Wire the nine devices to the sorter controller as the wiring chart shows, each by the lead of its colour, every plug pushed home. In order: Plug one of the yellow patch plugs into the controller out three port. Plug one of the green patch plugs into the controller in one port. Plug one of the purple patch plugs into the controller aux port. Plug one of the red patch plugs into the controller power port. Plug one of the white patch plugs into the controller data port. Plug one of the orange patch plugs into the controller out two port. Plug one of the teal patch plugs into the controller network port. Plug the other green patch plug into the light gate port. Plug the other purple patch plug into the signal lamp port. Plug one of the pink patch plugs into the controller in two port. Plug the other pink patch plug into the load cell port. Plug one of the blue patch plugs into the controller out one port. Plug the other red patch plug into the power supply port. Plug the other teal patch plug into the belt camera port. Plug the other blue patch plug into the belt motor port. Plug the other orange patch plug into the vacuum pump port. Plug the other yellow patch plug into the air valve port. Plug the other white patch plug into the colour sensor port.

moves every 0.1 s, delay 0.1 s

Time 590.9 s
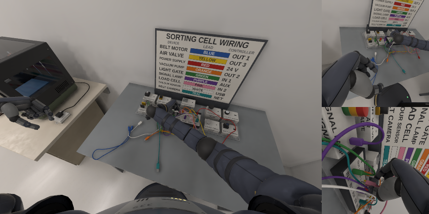C551 R531651363579560490514498599000t517536624i516559625m507545563r490543556l478542551e548613289 L398584305563566459464478410017t515475624i515430626m506457574r490460566l479461560e363537225 E500550

Rt500508497i501491497m500501500r500500499
R500501499500500500500t500507498i501493498
Rm500500501r500500501l501500501
hold
hold
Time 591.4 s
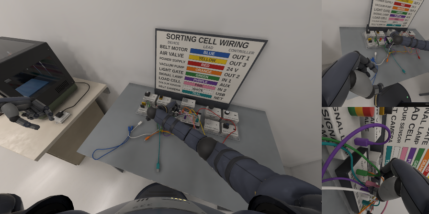C551 R531653363579561490514498599002t516536624i516559626m507545563r490543556l478542551e548613289 L398584305563566459464478410017t515475624i515430626m506457574r490460566l479461560e363537225 E500550

hold
hold
R500503500502500495500e497497504
R499505499504500490500e494494506
R499505500503500493500e495495505
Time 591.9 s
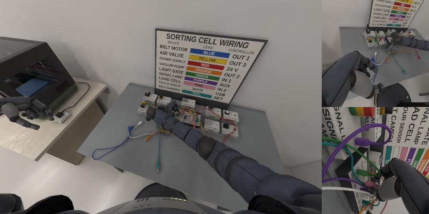C551 R531653363581559491514496599001t516536624i516559626m507545563r490543557l478542552e548612290 L398584305563566459464478410017t515475624i515430626m506457574r490460566l479461560e363537225 E500550

R500505500e498496504
R500505500m500500501e500497503
R501504500500500500500r500499500e500498502
Re501499501
hold
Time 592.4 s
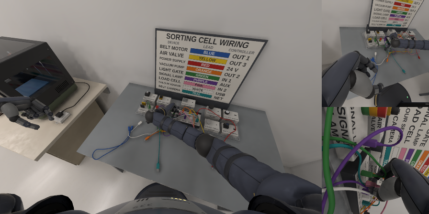C551 R531656363584553493513493599001t515536624i516559626m507545564r490543557l478542552e547610292 L398584305563566459464478410017t515475624i515430626m506457574r490460566l479461560e363537225 E500550

hold
Ri501491497
Ri501492498
hold
hold
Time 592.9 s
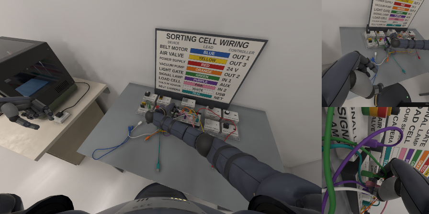C551 R531656363584553493513493599001t515536624i516559626m507545564r490542557l478542552e547610292 L398584305563566459464478410017t515475624i515430626m506457574r490460566l479461560e363537225 E500550

Rt501510497i501490496
R501501499t502514495i502485494e502498503
R501504498t502516495i502484494m500500499r500501499e502497503
R501507498l500500499e500498502
R500510498t502517494i503483494e499499501
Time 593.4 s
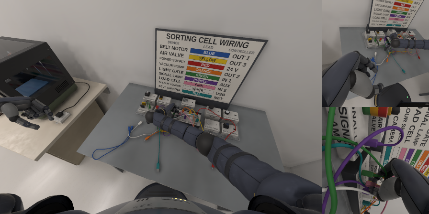C551 R531656363584553493513492599001t515536624i516559625m507545564r490542557l478542552e547609293 L398584305563566459464478410017t515475624i515430626m506457574r490460566l479461560e363537225 E500550

R500511497t503520493i504480492e499500501
R501511497t504522491i505476490e499500500
R502511497t506525490i504473488e499499500
Rt507527488i505470486r500500499e500499501
R502505497t509529486i507467484
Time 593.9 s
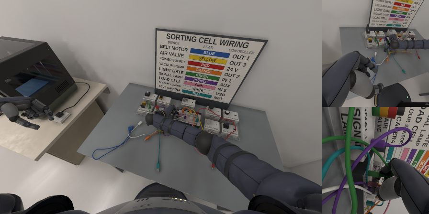C550 R531660362584553493513492599000t510539623i515560626m507545563r490543556l478542551e547608294 L398584305563566459464478410017t515475624i515430626m506457574r490460566l479461560e363537225 E500550

R502502499i507467483e503498503
R501498501e503495505
R501498501t508529486e502496504
hold
Rt507523490i505474488m500501499
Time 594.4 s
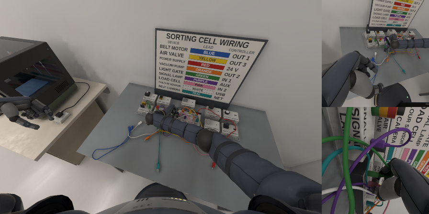C551 R531659362584553493513492599000t511539624i516560626m507545563r490543556l478542551e548606296 L398584305563565458464478410017t515475624i515430626m506457574r490460566l479461560e363537225 E500550

Rt505515494i503482493
R501499500t505513496i503484495
R501497500t504511497i502486496
R501493499t504510497i502487496
R500489499t503511497e506495505
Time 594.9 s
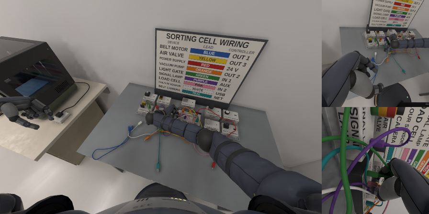C551 R531659362584554493513493599000t512537624i516559626m507546562r490543556l478542551e548606296 L398584305563566458464478410017t515475624i515430626m506457574r490460566l479461560e363537225 E500550

R500485500t502513496i502485495
R500480500t501514495i502484494
R500478499t502512496i502487496
R500477500t502509497i502490497
R500478500m500499501
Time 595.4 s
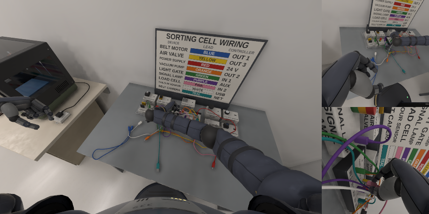C550 R531650362584554493513492599001t514536625i516559626m507546562r490543556l478542551e552604299 L398584305563566459464478410017t515475624i515430626m506457574r490460566l479461560e363537225 E500550

R500487500r500500501
R500496500i501490497l500500501
hold
hold
hold
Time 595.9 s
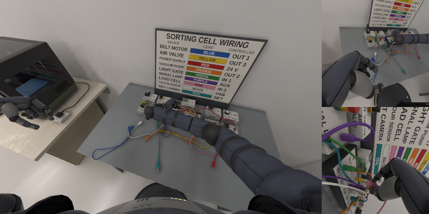C551 R531644362584554493513493599001t515536624i516559626m507545563r490543557l478542551e554602300 L398584305563566459464478410017t515475624i515430626m506457574r490460566l479461560e363537225 E500550

hold
R500491496
R499482491500500502500
R498482484501499511500
R498487477501498521500t500510497i502489496
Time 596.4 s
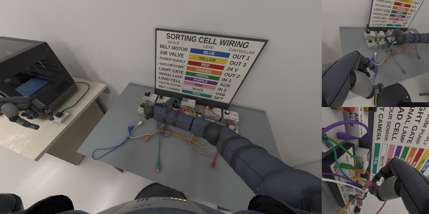C551 R530640360583555493513493599001t515536624i516559626m507545563r490543557l478542552e556602300 L398584305563565458464478410017t515475624i515430626m506457574r490460566l479461560e363537225 E500550

R499493474501498526500t500512497i502487496
R499498475501499526500t501514496i503486495r500500499
R498503475500499526500t502516495i503485495l501500499
R498506475500498526500t502517494i503483494
R499508475501498526500t502517494i502482493
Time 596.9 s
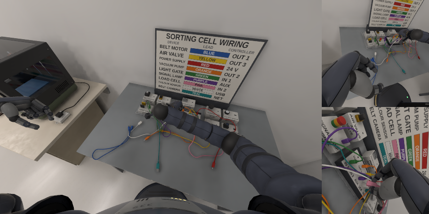C551 R527638347550586497512496599000t514537625i517559626m507545563r490543556l478542551e573610291 L398584305563565458464478410017t515475624i515430626m506457574r490460566l479461560e363537225 E500550

R499509475501498526500
R500512475501498526500t503515495i502484494
R500514475501498526500t503510497i501489497m499501499
R499517475501498526500t503508497i501491497
R499520475501498527500t502509497i500490497m499500500
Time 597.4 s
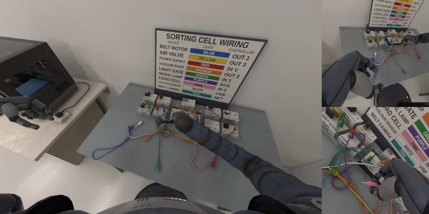C551 R525645334503600501509499600000t514537625i517559626m507545563r490543556l478542551e590618270 L398584305563565458464478410017t515475624i515430626m506457574r490460566l479461560e363537225 E500550

R499524475501498527500t502511497i501488496m500500501
R499528475502498526500t502513496i502487496
R498532478501499521500t502515495i502486495e521493459
R498535481501499515500t503516494i503484494e511496470
R499532488501499508500t502515495i502485495m500500499
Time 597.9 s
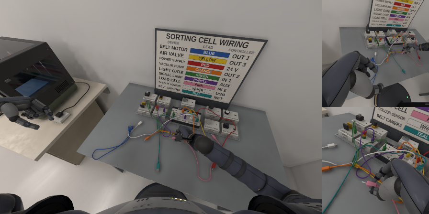C550 R522658320457590503506500600001t514536625i516559626m506545563r490543556l478542551e605617244 L398584305563566459464478410017t515475624i515430626m506457574r490460566l479461560e363537225 E500550

R500525494500500503500t503516495i503484494
R499513498t502514495i502486495
Rt502509497i501490497
Ri501491497m500500501
Rr499500501l500500501
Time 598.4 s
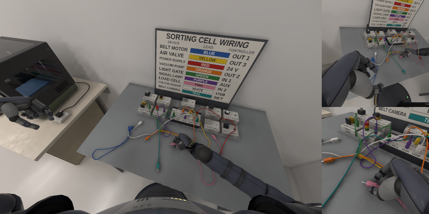C551 R521669317450586503505500600001t514536625i516559626m506545562r490543556l478542551e605618238 L398584305563566458464478410017t515475624i515430626m506457574r490460566l479461560e363537225 E500550

hold
Rt501505499i501495499
Rt500499500i500499500m500500499r501500499l500500499
Rt500498500i500501500r501500499
Rt500497500i499502500
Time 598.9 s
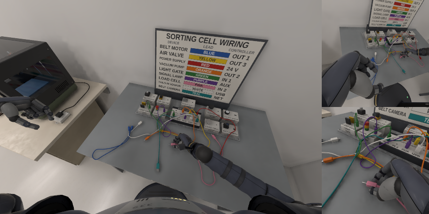C551 R521669317450587503506500600003t514535625i516560626m506545563r490543556l478542551e605618238 L398584305563566459464478410017t515475624i515430626m506457574r490460566l479461560e363537225 E500550

Rt500497500i499504500
Rt500493500i499507500m500500502r500499502l500500501
Rt501492500i500507499m500497504r500497503l501498505
Rm500499506r500498506l501499504
Rm500499508r499499504l501498506
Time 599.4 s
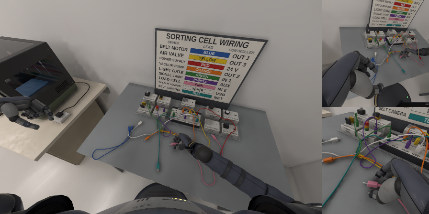C551 R521668317450587503506500600013t515527625i515567626m506544565r491541558l478540553e605618238 L398584305563566459464478410017t515475624i515430626m506457574r490460566l479461560e363537225 E500550

Rt500499500
Rm500500505r500500502l500499504
Rr500500502l500500502
R502496500t500499500m500500502r500500502l500500502
R505488500r500500502
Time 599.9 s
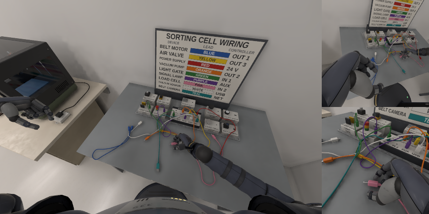C551 R521668317450587503506500600016t515525625i515569625m507543573r490540563l478539559e605618238 L398584305563566459464478410017t515475624i515430626m506457574r490460566l479461560e363537225 E500550

R508480500r500500502
R510475500r500500502
R509479500
R504490499
hold
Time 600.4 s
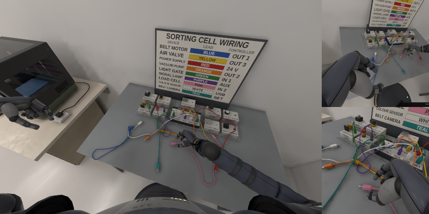C551 R526658317450587503506500600017t515524625i515569625m507543574r490540566l478539560e610613239 L398584305563566459464478410017t515475624i515430626m506457574r490460566l479461560e363537225 E500550

R500500500
hold
R505493500500504500500t500503500i500498500
R514480499501511501500t501508499i501493499m500500499r500500499l501500499
R526474498502518502500t500503500i500499500m500500501r500500501l501500500
R538478498502523503500t500508498i500493498m500500499r500500499l500500499e508491472
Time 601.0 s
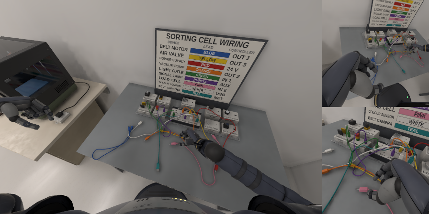C551 R530652316450586509517499599011t515528624i516565625m507543573r490540566l479539559e611613236 L398584305563565458464478410017t515475624i515430626m506457574r490460566l479461560e363537225 E500550

R546485499502526503500t499499500i499500500m500500501r500500501l500500501
R551491500502527503500t500504499i500496499m500501500r500500499l500500499
R554496500502527503500t501508498i501493498m500500498r500500497l500500498
R555501500502527503500t501513497i502488497m500500497l501500497e498493470
R557506501502527502500t500496501i500504501m500500501r500500501l500500501
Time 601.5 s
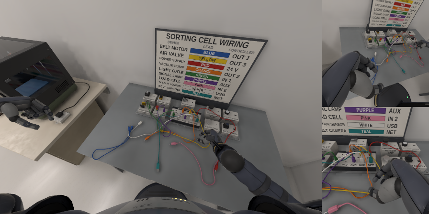C551 R557646317456582536562498579001t516535623i516559623m507543573r490540564l479539558e614608218 L398584305563565458464478410017t515475624i515430626m506457574r490460566l479461560e363537225 E500550

R558511503502527502500r500500502
R554518505502524503500i498509503l500500502e485507483
R547525507501520502500r500500501e486509492
R534528508501513501500e487511499
R519527509e490511503
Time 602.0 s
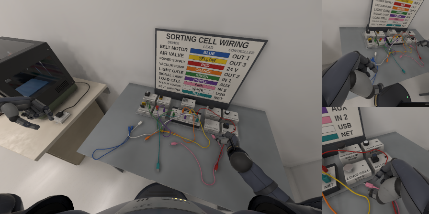C551 R586655320472579554589500546010t515529624i515565626m507544574r490540566l479539559e608609208 L398584305563566459464478410017t515475624i515430626m506457574r490460566l479461560e363537225 E500550

R508520506500502500500e493508505
R502509502
hold
hold
R500500500
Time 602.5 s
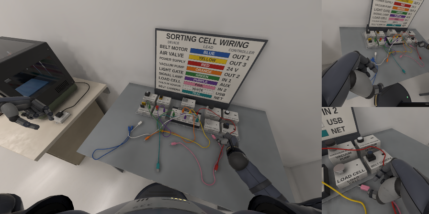C551 R589662322473579556590500543010t515529624i515565626m507544574r490540566l479539559e606612209 L398584305563566459464478410017t515475624i515430626m506457574r490460566l479461560e363537225 E500550

R498505503
R496514508
R495518510500499500500
R495516509
R497512506
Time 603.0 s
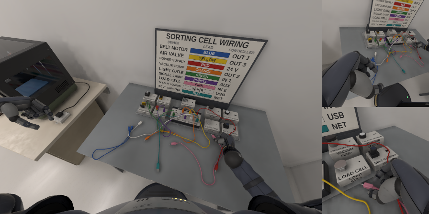C551 R587667325473579555590500544010t515529624i515565626m507544574r490540566l479539559e603615211 L398584305563566459464478410017t515475624i515430626m506457574r490460566l479461560e363537225 E500550

R498507503
R499503502
hold
hold
Rt500504500i501495500
Ri501494500
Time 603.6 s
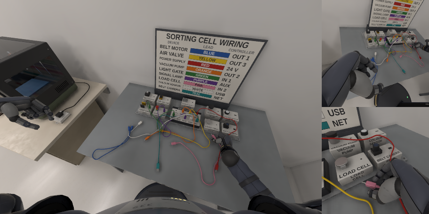C550 R587670327473579555590500544010t516529624i515564626m507544574r490540566l479539559e600617213 L398584305563566459464478410017t515475624i515430626m506457574r490460566l479461560e363537225 E500550

Rt500505500i501494500
Rt499504500i500494500
Rt499504500i501494500
Rt499501499i500497499
Rt500509498i502490497m500500499r500500499l500500499
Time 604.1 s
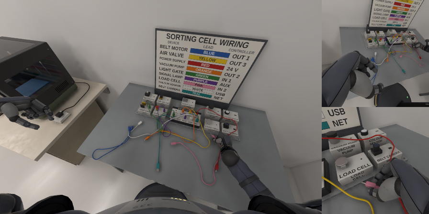C550 R586670327473579555590500544003t516533625i516558627m507544574r490540566l479539559e600617213 L398584305563566459464478410017t515475624i515430626m506457574r490460566l479461560e363537225 E500550

Rt500515495i502484494m500500497r500500497l500500497
Rt501519494i503481493l501500497
Rm500500497r500500497
Rm500500497r500500497l501501498
Rm500500497l501500498
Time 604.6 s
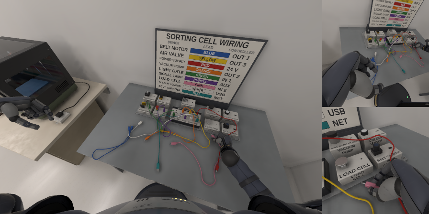C551 R586670327473579555590500544001t516534625i516556626m507544570r490540562l479539556e600617213 L398584305563566459464478410017t515475624i515430626m506457574r490460566l479461560e363537225 E500550

Rm500500497r500500497l500500498
Rm500500497r500500497l500500498
R500495500
R499486501m500500497r500501498l500501498e507495502
R497474503500500499500t500513496i502487495m500500497r500501498l500501498e510494504
R492465505500498497500t500509498i502491497e510495507
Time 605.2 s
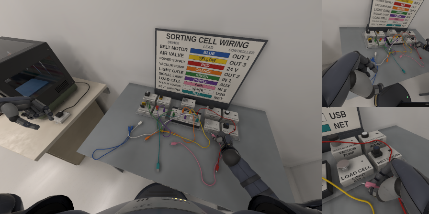C551 R586666327473579555590500544001t516534625i516556626m507544566r491540558l479540553e602617213 L398584305563566459464478410017t515475624i515430626m506457574r490460566l479461560e363537225 E500550

R488463507501493493500m500501498r499501499l500501499e512495510
R484466510502487487500m500501500r499502500e514493513
R483472511503483482500i501491497e514492515
R483477511503482481500e513492515
R482481511504482482500e513493516
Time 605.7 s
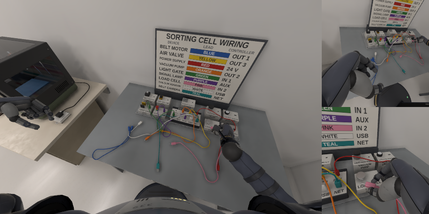C551 R579648332480583553576479561003t515533625i516556626m507545564r490542557l478541551e608613219 L398584305563566459464478410017t515475624i515430626m506457574r490460566l479461560e363537225 E500550

R482484510504482482500l500500501
R482486510503482481500 L500500500
R482487511503482481500
R482489511503482482500
R482491510503482482500
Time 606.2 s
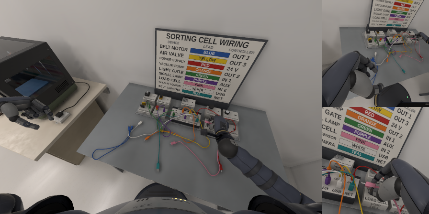C551 R569640338493585553539454580003t515533625i516556626m507545564r490543557l478541552e614609229 L398584305563566459464478410017t515475624i515430626m506457574r490460566l479461560e363537225 E500550

R482492510503482482500
R482492510503482482500
R481493511503482482500t501512497i502489497l501500500
R481494511503482482500t501511497i502490497e507489522
R481495511503481482500t500510497e507488523
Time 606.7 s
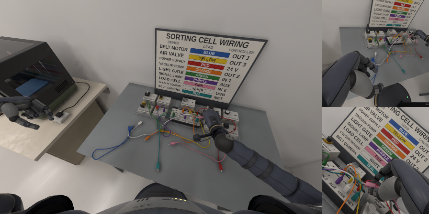C551 R559635344504582557492444582002t515534625i516557626m507545564r490543557l478541552e618606239 L398584305563566459464478410017t515475624i515430626m506457574r490460566l479461560e363537225 E500550

R482497511503481482500t501511496i502488495m500500499r500500499l500500499e505490522
R481498510503482482500t501513496i502486495e503491522
R481498510503482482500t501515495i502485494e502490524
R481499511503482481500t501517495i502484494r500501499e501490525
R481500511504482481500t501518494i502483493e500489525
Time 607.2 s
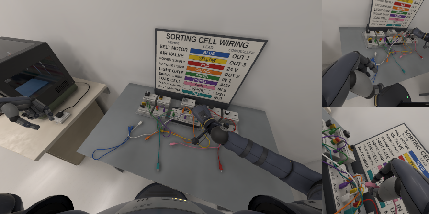C551 R549634350511576564445451568002t515533625i516556626m507545563r490542557l478541551e620600252 L398584305563566459464478410017t515475624i515430626m506457574r490460566l479461560e363537225 E500550

R481501511503482482500
R482503511503482482500
R482504511503482482500
R482506510503482482500
R483509510503482482500
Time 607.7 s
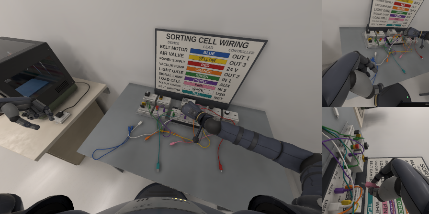C551 R539635357514567573412474541002t515534625i516556626m507545563r490543556l478541551e619594267 L398585305563566459464478410017t515475624i515430626m506457574r490460566l479461560e363537225 E500550

R484512509502482482500
R488519507502485484500
R493529503502490490500
R498532501501494495500t502516495i503485494m500500499
R500529499t501514496i502487495
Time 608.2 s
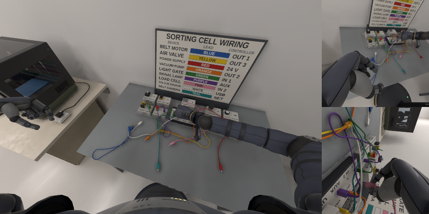C551 R532647361511560579401499515002t515534625i516556626m507545563r490543556l478541551e615590279 L398585305563566458464478410017t515475624i515430626m506457574r490460566l479461560e363537225 E500550

R500520499t501509497i502491497
Rm500500501
R501502500r500499500
Rt501509498r500499501l501500501
hold
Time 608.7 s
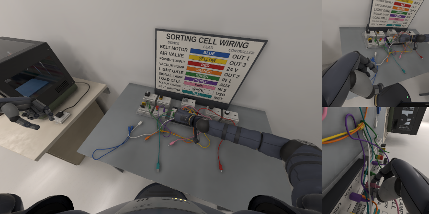C551 R532653361511560579401500514002t514533624i517557626m507545563r490543556l478541551e612595278 L398585305563566459464478410017t515475624i515430626m506457574r490460566l479461560e363537225 E500550

hold
hold
R500502500502500506500
R501504500503500511500
R502506498502500508500t502510497i501490497
